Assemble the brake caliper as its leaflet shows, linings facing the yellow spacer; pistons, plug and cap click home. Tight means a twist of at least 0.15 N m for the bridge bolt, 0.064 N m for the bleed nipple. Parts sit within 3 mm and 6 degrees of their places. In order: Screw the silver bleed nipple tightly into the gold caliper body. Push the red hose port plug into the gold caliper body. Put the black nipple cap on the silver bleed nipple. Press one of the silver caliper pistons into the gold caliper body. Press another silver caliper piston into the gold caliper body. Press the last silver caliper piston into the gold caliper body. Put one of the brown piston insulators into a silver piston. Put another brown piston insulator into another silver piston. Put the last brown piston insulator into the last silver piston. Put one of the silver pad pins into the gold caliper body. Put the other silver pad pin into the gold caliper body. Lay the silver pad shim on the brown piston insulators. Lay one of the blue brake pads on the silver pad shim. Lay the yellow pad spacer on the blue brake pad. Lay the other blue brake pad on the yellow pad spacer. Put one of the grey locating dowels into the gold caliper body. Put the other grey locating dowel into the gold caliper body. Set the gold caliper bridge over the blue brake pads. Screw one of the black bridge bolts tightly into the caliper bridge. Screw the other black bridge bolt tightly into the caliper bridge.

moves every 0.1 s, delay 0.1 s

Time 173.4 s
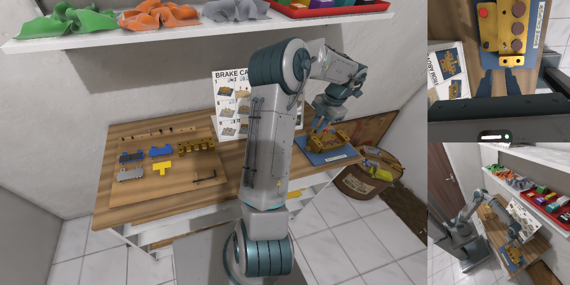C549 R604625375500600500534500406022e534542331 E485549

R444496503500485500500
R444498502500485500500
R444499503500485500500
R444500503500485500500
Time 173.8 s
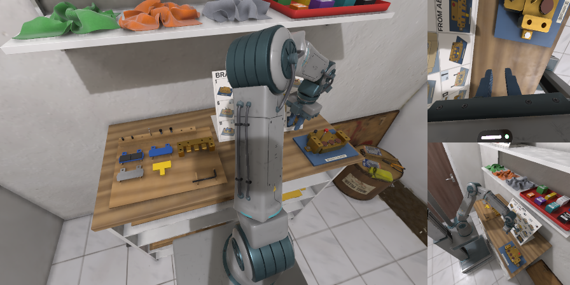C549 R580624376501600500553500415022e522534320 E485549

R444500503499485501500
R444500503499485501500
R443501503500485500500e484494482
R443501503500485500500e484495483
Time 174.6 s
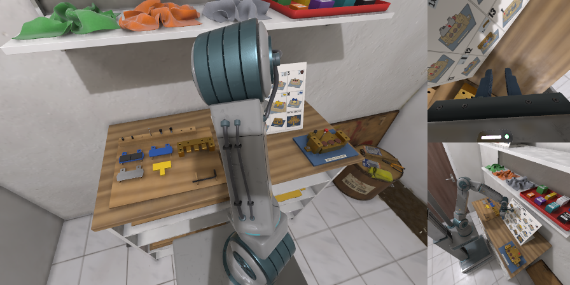C549 R531625379500600500585500448022e508528304 E485549

R444502503500485500500
R444502503500485500500
R444502503500486501500
R444502503500486501500
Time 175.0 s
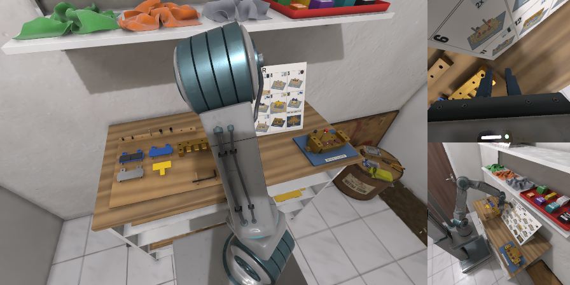C549 R510626381501600500594499465022e504529302 E485549

R444502503500485500500
R444502503500485500500e479509501
R444502502500485500500e478510502
R444502502500485501500e479511503
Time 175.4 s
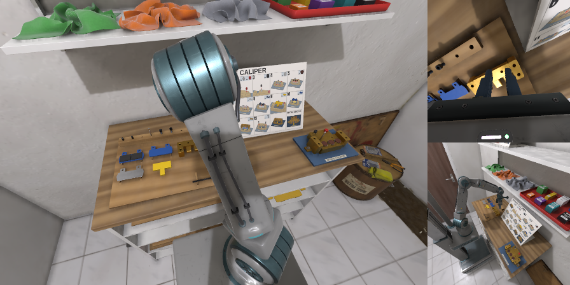C549 R487626382501600500599499485022e496531302 E485549

R444501503500485501500
R444501503500485501500
R444501503500485500500
R444501503500485500500
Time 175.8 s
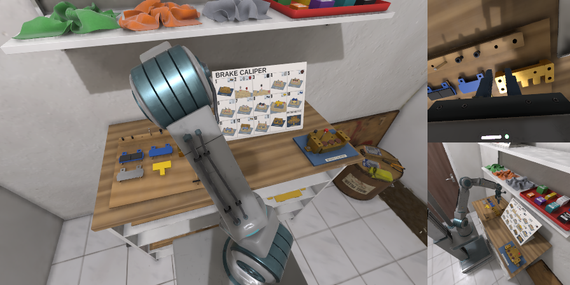C549 R464627383500600500600500507022e488536304 E485549

R445502503500486500500
R449502503500491501500
R454502503500496501500
R465501502
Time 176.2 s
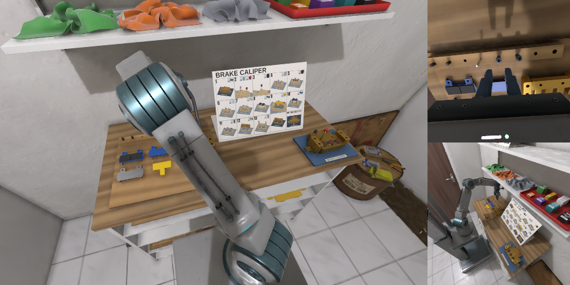C549 R442627385500600500597500523022e479543308 E485549

R475502501
R487500500
hold
hold
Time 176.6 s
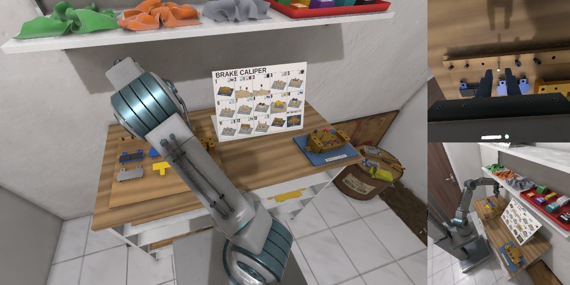C549 R433628385500600500597500524022e474549310 E485549

hold
hold
R501508500500499500500
R501516499
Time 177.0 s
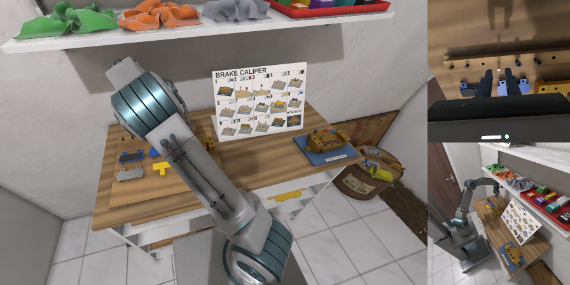C549 R433628385500600500597500524022e474549310 E485549

R501520499e493505499
R500519499
R500515499
R500510500
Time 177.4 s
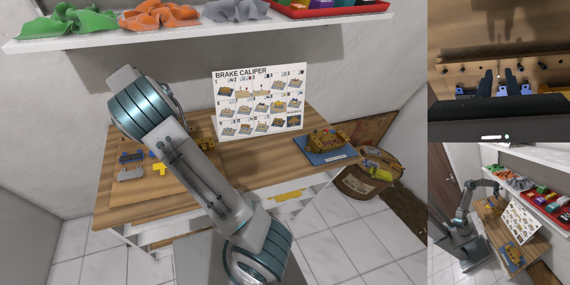C549 R433636385500600500597500524022e472550310 E485549

R500504500501500500500
R500501500
hold
R501499500500500500478
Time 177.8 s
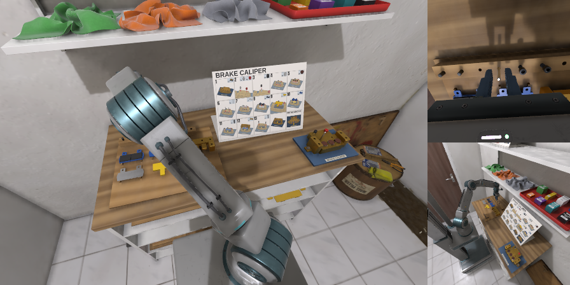C549 R433638385500600501597500525022e471551310 E485549

hold
R500500500
hold
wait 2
R500496500
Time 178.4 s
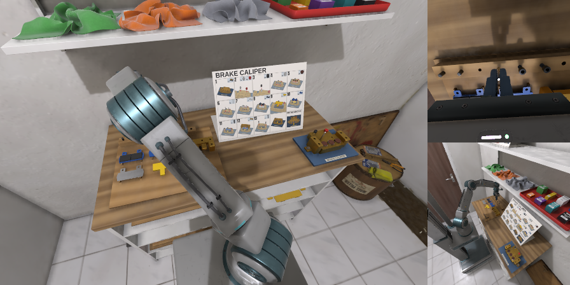C549 R433638385500600501597500525004e471551310 E485549

R500492500
R500487500
R503484500
R517485499500501500500
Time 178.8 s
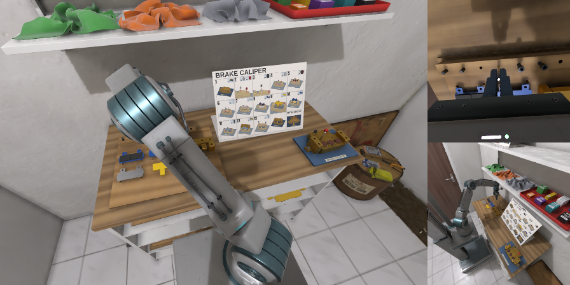C549 R433634385500600501597500525004e472550309 E485549

R533488498500503500500
R547491497500507500500
R554493496499512500500
R556495496499514500500
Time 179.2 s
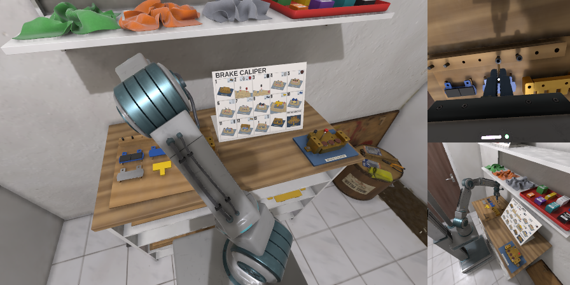C549 R447629384500600501598500518004e478543307 E485549

R557496497500514500500
R557497497500514499500e520485491
R558497497500514499500
R557497497500514499500
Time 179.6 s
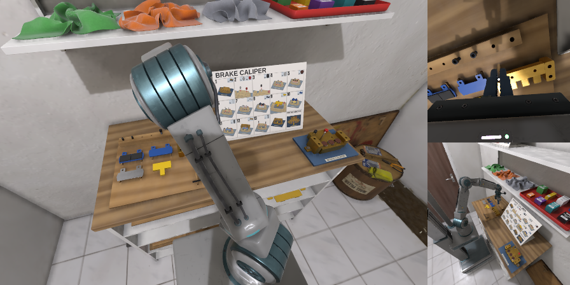C549 R471628382500600501600500497004e488535303 E485549

R557496497500514500500
R557497497500514500500
R557497498500514500500
R557497498500514499500
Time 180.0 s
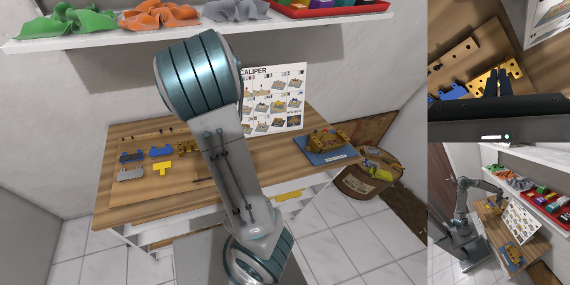C549 R495627381500600501597500477004e497530301 E485549

R557497498499514500500e514496501
R557498498499514500500
R557498498500515500500
R557497499500515499500
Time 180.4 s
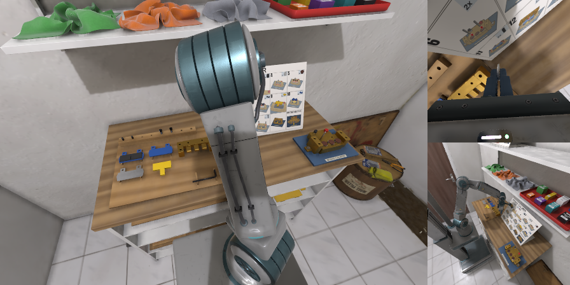C549 R518626380500600500591500458004e504528302 E485549

R558497499500514499500
R557498499500514500500
R557498499500514500500
R557498499500514500500
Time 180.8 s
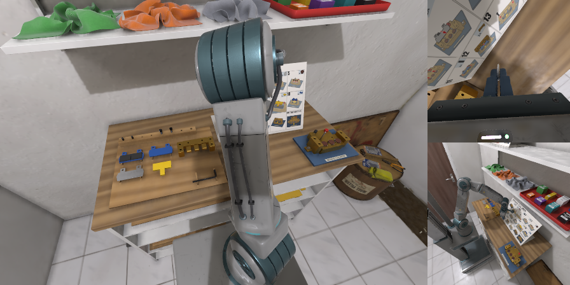C549 R542625379500600500580500440004e510528305 E485549

R557498499500514499500e510507520
R558499499500514499500
R557499500500514499500
R557499500500514500500
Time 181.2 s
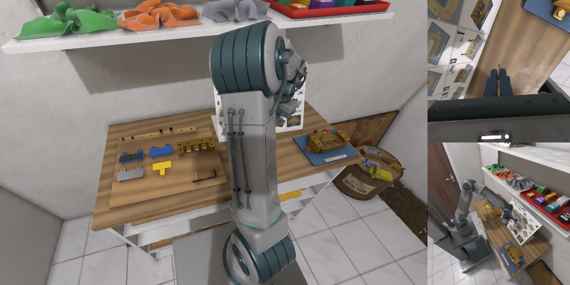C549 R566624378500600500566500425004e515531313 E485549

R557499500500514500500
R557500500500514500500
R557501500500514500500
R558501500501514499500e527519526
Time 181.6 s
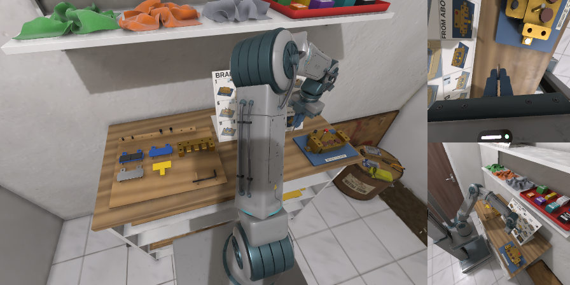C549 R589624378500600500550500413004e524536323 E485549

R557502500501514499500
R557503501500514500500
R556504501500513500500
R553505501500508500500
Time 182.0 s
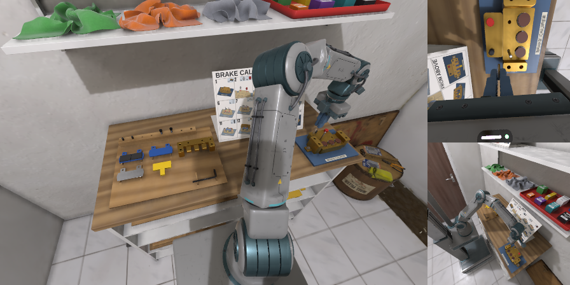C549 R613625378500600499531499405004e537545334 E485549

R546506501
R536507500
R525507500501500499500
R511504500
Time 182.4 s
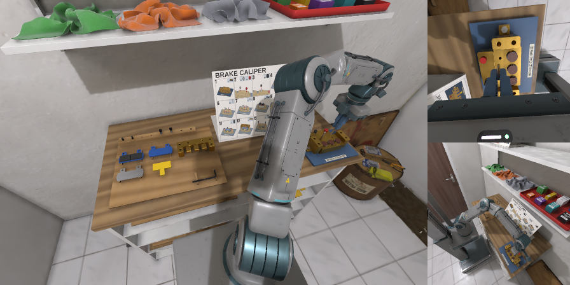C549 R630628378500600499527500404004e552553339 E485549

R503501500
hold
R500500500
hold
R500502499
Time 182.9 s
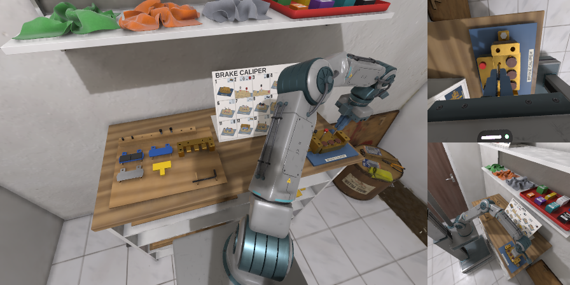C549 R632628379501600500527500404004e555555339 E485549

R500504499
R500505499
R500505500
R500506500
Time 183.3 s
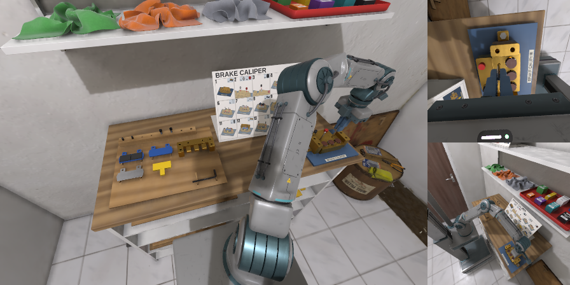C549 R632630378501600500527500404004e555555339 E485549

R499506500
R499506500
R500506500
R500506500
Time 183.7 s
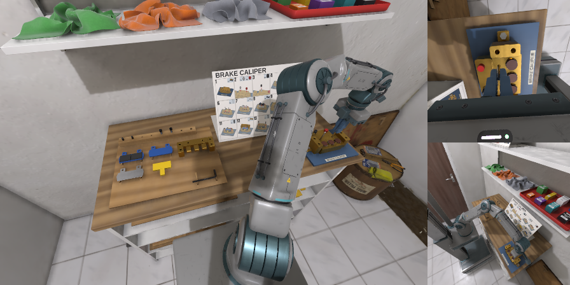C549 R632632378501600500527500404004e555555340 E485549

R500506500e498504504
R500505500
hold
hold
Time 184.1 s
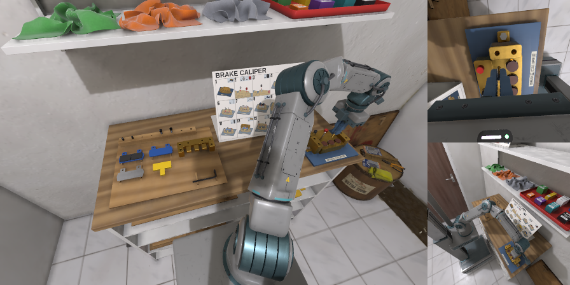C549 R632634378501600500527500404004e555557341 E485549

R500501500
R500500500500500499511
hold
R500499500500500500500
hold
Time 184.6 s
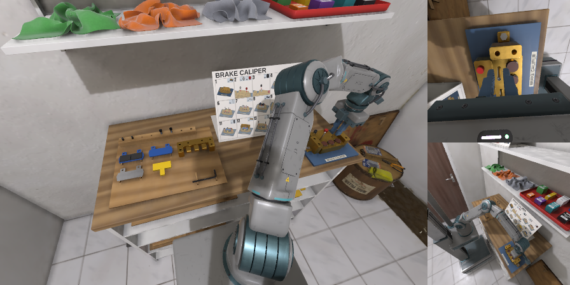C549 R632634378501600500527500404015e554557341 E485549

hold
hold
hold
R500496500
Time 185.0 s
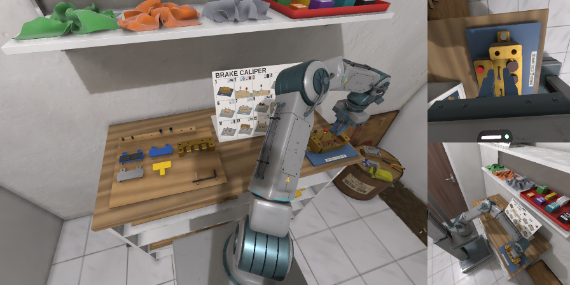C549 R632634378501600500527500404015e554557341 E485549

R500492500
R500486500
R497484499
R484485496500498500500
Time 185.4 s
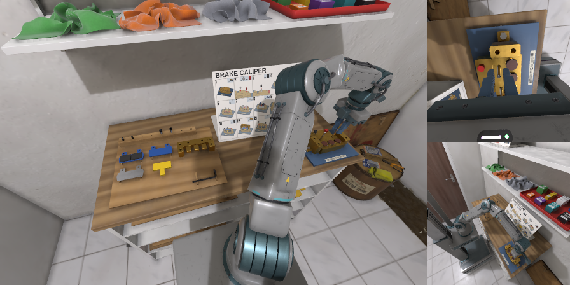C549 R632631378501600500527500404015e554556340 E485549

R467488493500495500537
R453491491500486500500
R446494489499478500500
R444497488499474500500e463471473
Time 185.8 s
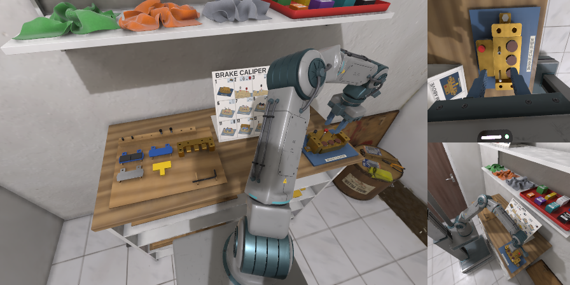C549 R618626375501600501540500408052e541544332 E485549

R443498489499473500500e466473470
R443500488500473500500e471474466
R444501488500473500500
R444502488499473500500
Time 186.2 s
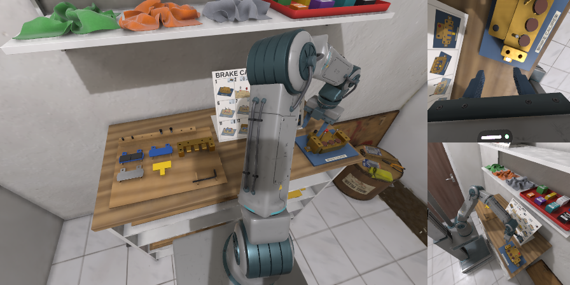C549 R597625371501600501568500427052e530535322 E485549

R443503489499473501500
R443503489499473501500
R444504488500473500500
R444504488500474500500
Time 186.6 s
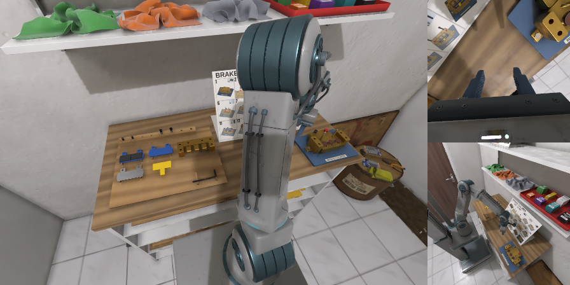C549 R574627367501600500591499458052e524527306 E485549

R443505488499474500500
R444505489499473500500
R444505489500473501500
R444505488500474501500
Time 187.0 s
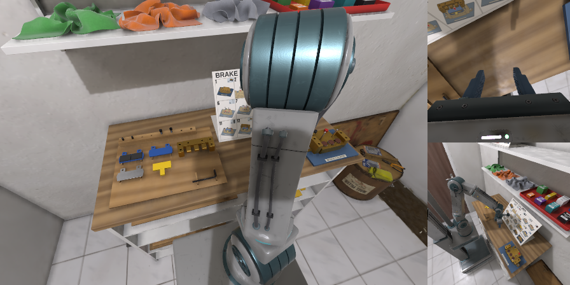C549 R550629362501600500600499495052e523522293 E485549

R444506488500474500500
R443506489500473500500
R443506488499473501500
R444506488499473501500
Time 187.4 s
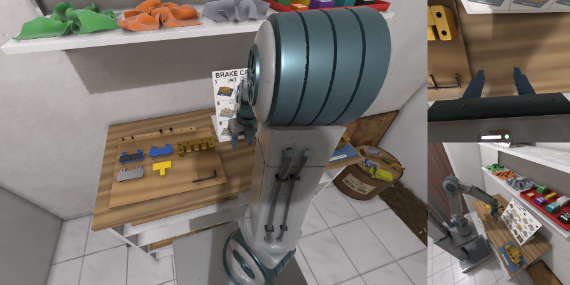C549 R524631357501600501593499538052e523521285 E485549

R444506488500474500500
R444506489500474500500
R444506488500473501500
R444506489500473501500
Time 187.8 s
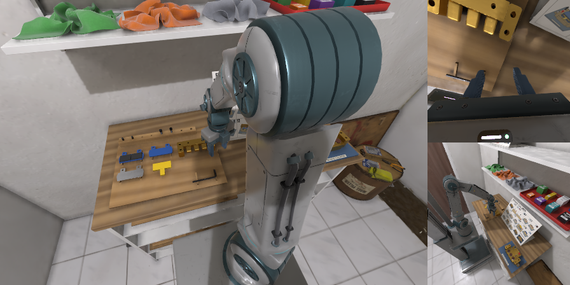C549 R504634353501600501575499566052e520521285 E485549

R443506488500473501500e478504503
R443505488500474500500
R444505488500473500500
R445505489500473500500
